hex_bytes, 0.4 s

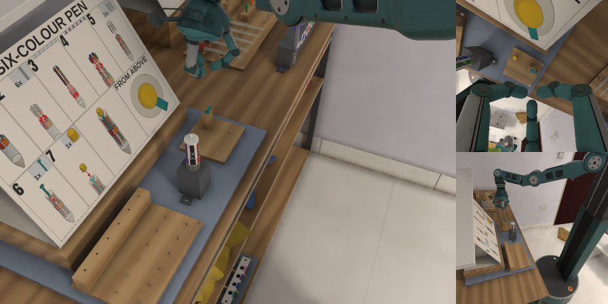R -44 578 777, 0 100 0, 43 0 90, 17, tips 0 -17 136, 15 8 136, -15 8 137. Base. Camera 760, 0 73 69, 100 0 0

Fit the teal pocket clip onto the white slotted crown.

7FC7FBA2D800800800E1C800800800800800800800800800800800800
